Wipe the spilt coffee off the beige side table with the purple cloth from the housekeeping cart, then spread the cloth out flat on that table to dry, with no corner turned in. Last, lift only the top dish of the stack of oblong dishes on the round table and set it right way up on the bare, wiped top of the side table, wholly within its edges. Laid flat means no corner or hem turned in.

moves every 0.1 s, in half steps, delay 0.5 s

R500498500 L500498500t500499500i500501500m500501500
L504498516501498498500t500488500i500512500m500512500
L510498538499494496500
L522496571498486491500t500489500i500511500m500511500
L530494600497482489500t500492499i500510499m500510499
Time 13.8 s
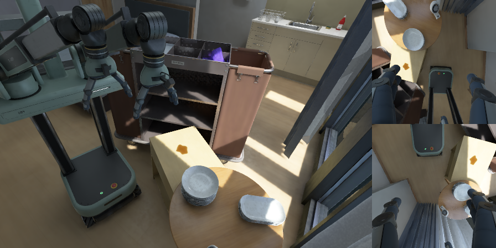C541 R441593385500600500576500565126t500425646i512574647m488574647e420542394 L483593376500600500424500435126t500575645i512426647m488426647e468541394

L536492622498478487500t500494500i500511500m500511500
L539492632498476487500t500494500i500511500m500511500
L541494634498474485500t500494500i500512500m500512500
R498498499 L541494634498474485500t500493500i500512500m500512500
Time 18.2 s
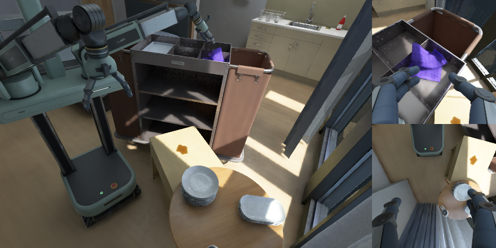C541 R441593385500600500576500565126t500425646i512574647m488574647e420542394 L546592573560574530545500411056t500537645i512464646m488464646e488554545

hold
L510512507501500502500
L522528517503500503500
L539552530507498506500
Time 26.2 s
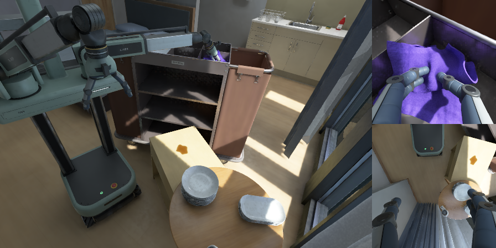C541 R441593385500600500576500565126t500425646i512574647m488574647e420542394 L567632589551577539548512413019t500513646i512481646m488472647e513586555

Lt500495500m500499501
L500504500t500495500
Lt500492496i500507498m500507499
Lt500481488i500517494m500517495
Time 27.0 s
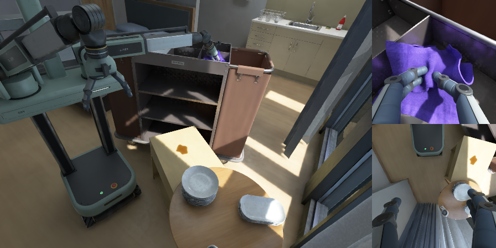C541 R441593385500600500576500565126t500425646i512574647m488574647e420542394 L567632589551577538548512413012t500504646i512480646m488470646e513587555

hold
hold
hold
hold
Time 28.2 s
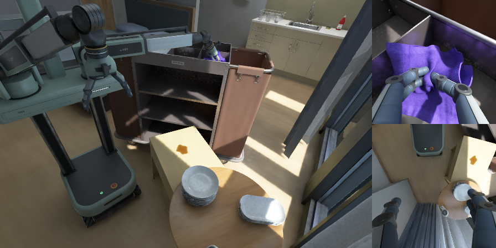C541 R441593385500600500576500565126t500425646i512574647m488574647e420542394 L567633589551577539548512413004t500500643i512482645m488476645e513587555

L501504498
hold
hold
hold
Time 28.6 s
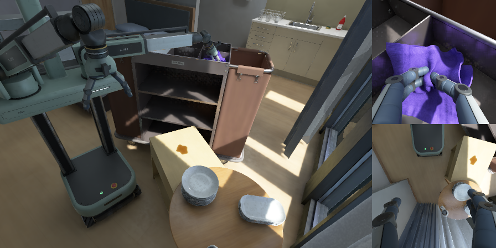C541 R441593385500600500576500565126t500425646i512574647m488574647e420542394 L567633589551577539548512413004t500500643i512482645m488476645e513587555

hold
L500476494
L497452489
L494420484
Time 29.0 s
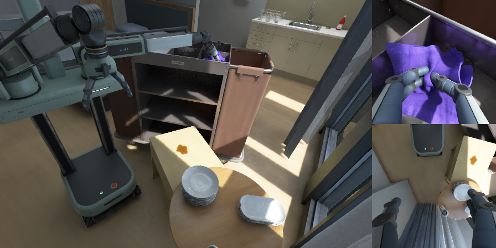C541 R441593385500600500576500565126t500425646i512574647m488574647e420542394 L567633589551577539548512413004t500500643i512482645m488476645e513587556

L491396481499502502500
L486376475497504503500
L485368473496508505500
L482362468496510505500
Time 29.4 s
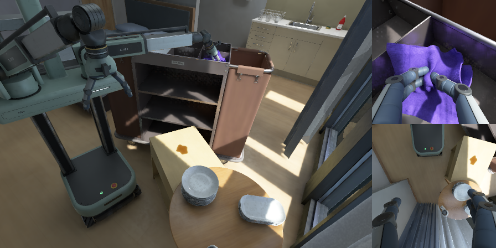C541 R441593385500600500576500565126t500425646i512574647m488574647e420542394 L567631589551577538548512413003t500500643i512482646m488477645e513586555

L483360466499512504500
L479360463499514502500
L476362460500516500500
L469370448499516502500
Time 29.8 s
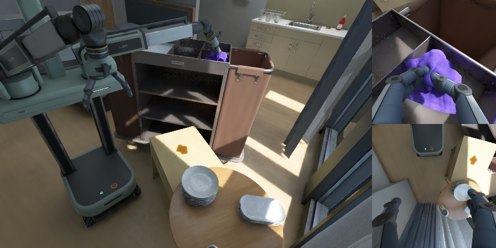C541 R441593385500600500576500565126t500425646i512574647m488574647e420542394 L565611585550578536546511412003t500500643i512482645m488477645e512568553

L463380433498516506500
L454404412493518517500
L446430397491518524500
L439466385487518530500
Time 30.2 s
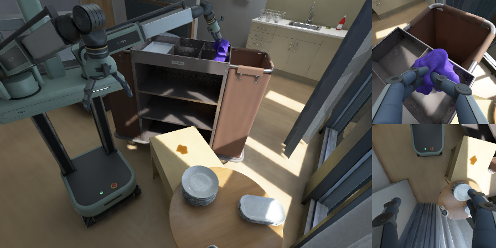C541 R441593385500600500576500565126t500425646i512574647m488574647e420542394 L562588579552580532539511408003t500500643i512483645m488477645e508547551

L435494378487518530500
L433514377489516526500
L433526377492514521500
L435532378493514517500
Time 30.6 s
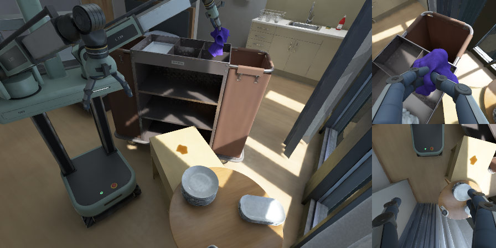C541 R441593385500600500576500565126t500425646i512574647m488574647e420542394 L555571566548584524528511405003t500500643i512483645m488477645e504530543

L435534378494514513500
L434536380492514512500
L434536380492514512500
L434536380492514512500
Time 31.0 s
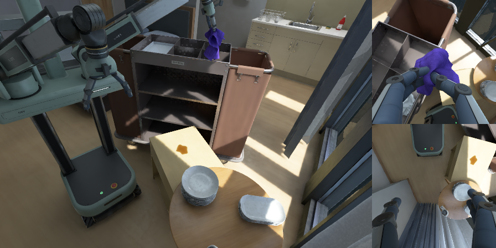C541 R441593385500600500576500565126t500425646i512574647m488574647e420542394 L544572545537592515518509402002t500500643i512483645m488478645e500528530

L435534378494514513500
L435534378494514513500
L435534378494516513500
L436534380492514512500
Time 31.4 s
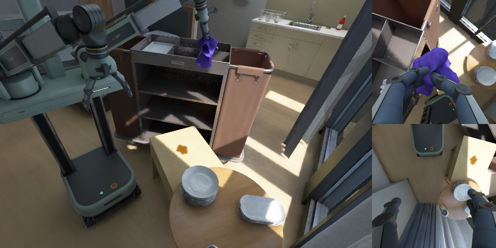C541 R441593385500600500576500565126t500425646i512574647m488574647e420542394 L533579525531595509509506401002t500500643i512484645m488478645e492532515

L437532384492514512500
L445528399495512511500
L456522421495510509500
L472512451
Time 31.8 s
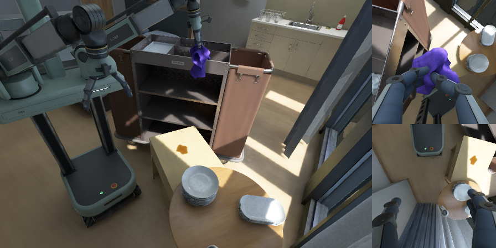C541 R441593385500600500576500565126t500425646i512574647m488574647e420542394 L522585504525597504501504400002t500500643i512484645m488478645e484537500

hold
L496500493
hold
hold
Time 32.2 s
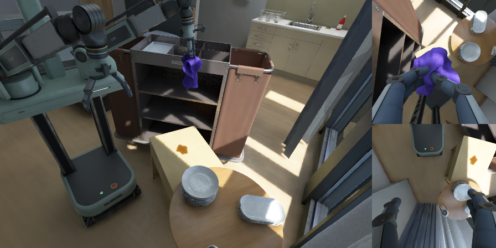C541 R441593385500600500576500565126t500425646i512574647m488574647e420542394 L512590486519598499493501400002t500500643i512484645m488478645e478542488

hold
hold
hold
hold
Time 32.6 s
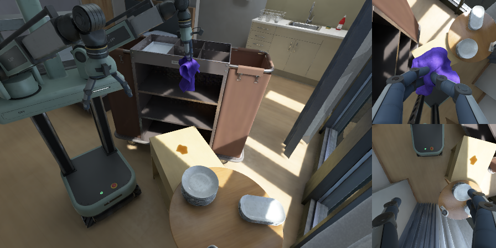C541 R441593385500600500576500565126t500425646i512574647m488574647e420542394 L510591483518598498492500400002t500500643i512484645m488478645e477543486

hold
L498498499
hold
hold
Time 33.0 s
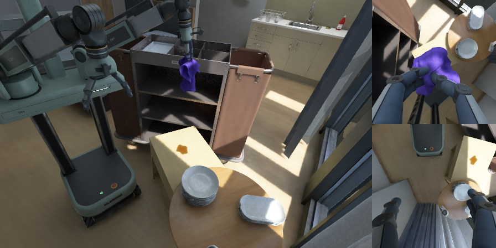C541 R441593385500600500576500565126t500425646i512574647m488574647e420542394 L510591483518598498492499400002t500500643i512484645m488478645e478543486

L500498500
R498500499 L500500500
R498506499e500508500 L500506500e502508501
R498516499e500518500 L498516499e500518500
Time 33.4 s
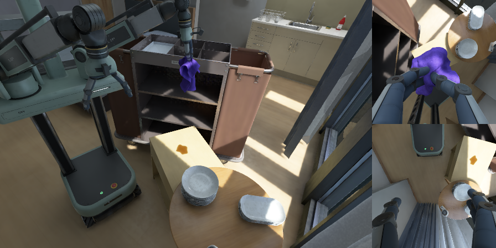C541 R441593385500600500576500565126t500425646i512574647m488574647e420542394 L510591483518598498492499400002t500500643i512484645m488478645e477543487

R499526498e500528500 L498526499e500528500
R499536498e500538500 L498536499e500538500
R501546498e500548500 L499544498e502546501
R500554500e500556500 L499552498e502554501
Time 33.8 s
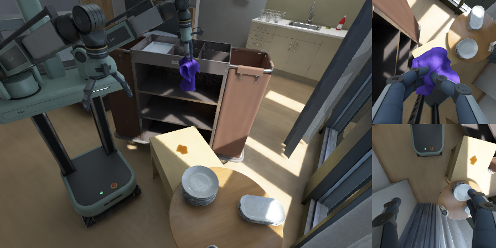C541 R441593385500600500576500565126t500425646i512574647m488574647e420542394 L511592484518598498492499400002t500500643i512484645m488478645e478543487

R500560500e499562502 L499560498e500560500
R498560499e499560502 L498560499e500562500
R498556499e498556499 L498554499e500556500
R498546499e498548501 L498544499e502546501
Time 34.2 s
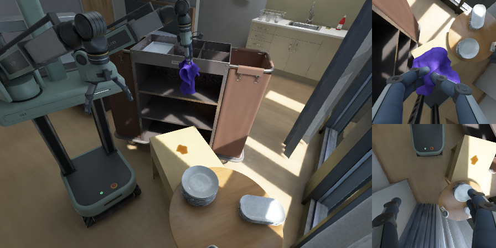C541 R441599385500600500576500565126t500425646i512574647m488574647e420548394 L510598484518598498492500400002t500500643i512484645m488478645e477549487

R499542498e500542500 L500540500e502544501
R499540498e500542500 L500540500e502544499
R499546498e500548500 L500546500e502548499
R498544499e500546500 L499544498e500546500
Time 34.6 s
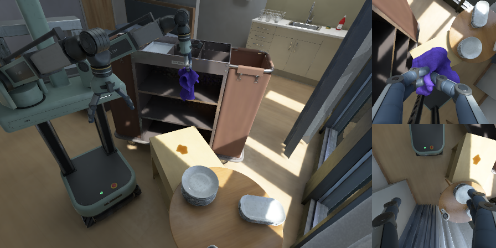C541 R441609385500600500576500565126t500425646i512574647m488574647e420558394 L510608484518598498492499400002t500500643i512484645m488478645e477559487

R500538500e500540500 L499536498e502540501
R500538500e500540500 L499536498e502540499
R500540500e500542500 L498540499e500544500
R498548499e500550500 L498548499e501552498
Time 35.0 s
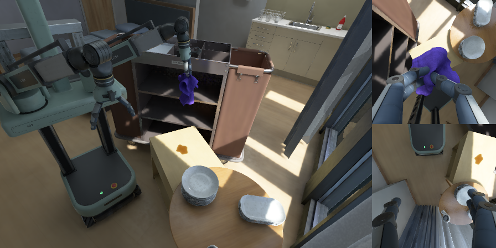C541 R441617385500600500576500565126t500425646i512574647m488574647e420566394 L510616484518598498492500400002t500500643i512484645m488478645e477567487

R498550499e500554500 L498550499e500552500
R498552499e500554500 L498552499e500554500
R499548498e499550498 L498546499e502550501
R499546498e500548500 L500546500e502548501
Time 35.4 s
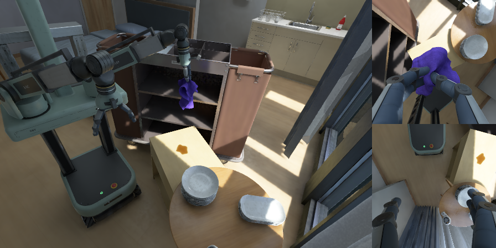C541 R441624385500600500576500565126t500425646i512574647m488574647e420573394 L510623484518598498492499400002t500500643i512484645m488478645e477574487

R499546498e500548500 L501544498e502546499
R500544500e500546500 L501544498e502546499
R500544500e500546500 L499544498e501546498
R500544500e500546500 L498544499e502548501
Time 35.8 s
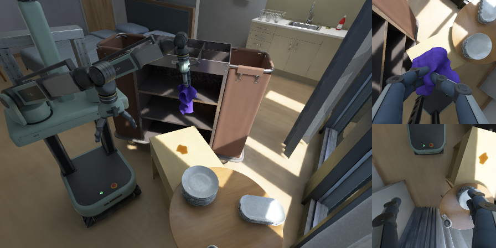C541 R441633385500600500576500565126t500425646i512574647m488574647e420582394 L510632484518598498492500400002t500500643i512484645m488478645e477583487

R498548499e498550499 L498546499e500548500
R498548499e500550500 L498546499e500550500
R498552499e499554502 L498550499e500552500
R499552498e500552500 L498550499e500554500
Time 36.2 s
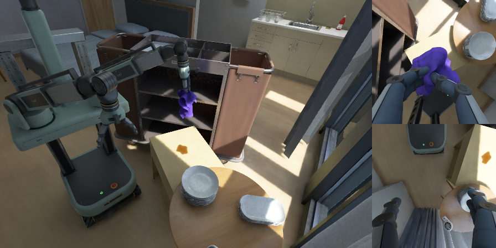C541 R441641385500600500576500565126t500425646i512574647m488574647e420590394 L511640484518598498492500400002t500500643i512484645m488478645e477591487

R501550498e500552500 L500550500e502552501
R501552498e500552500 L500552500e502554501
R500550500e500552500 L501550498e502552499
R498548499e500550500 L499548498e500550500
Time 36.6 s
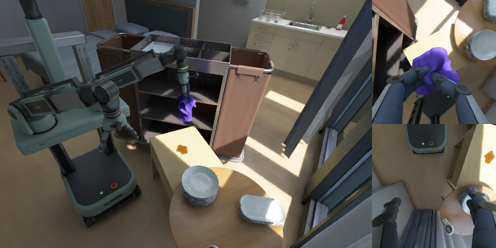C541 R441650385500600500576500565126t500425646i512574647m488574647e420599394 L510648484518598498492500400002t500500643i512484645m488478645e477599487

R498542499e500544500 L499542498e500546500
R498534499e500540500 L498534499e502538501
R498524499 L498524499
R498514499
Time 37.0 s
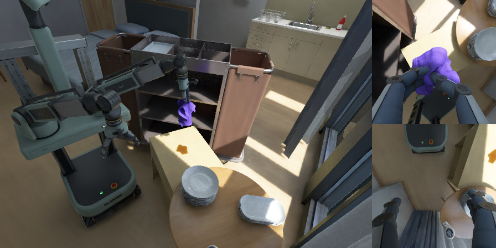C541 R441658385500600500576500565126t500425646i512574647m488574647e420605394 L510656484518598498492499400002t500500643i512484645m488478645e477606487

hold
Re500506500 Le502504501
hold
hold
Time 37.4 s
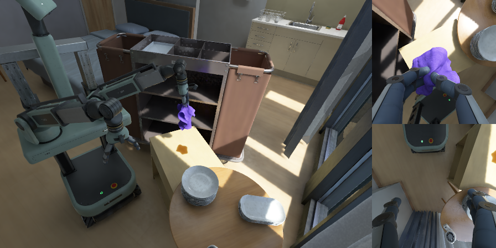C541 R441665385500600500576500565126t500425646i512574647m488574647e420614394 L510664484518598498492499400002t500500643i512484645m488478645e477615487

hold
hold
hold
hold
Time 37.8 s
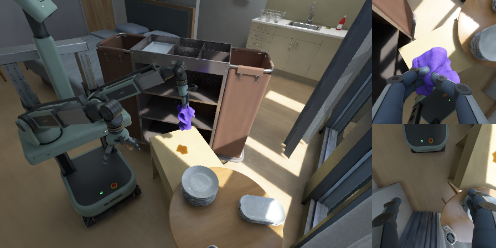C541 R441666385500600500576500565126t500425646i512574647m488574647e420615394 L510665484518598498492499400002t500500643i512484645m488478645e477616487

hold
L501522498501502502500
L501546498501502504500
L499580498500500506500
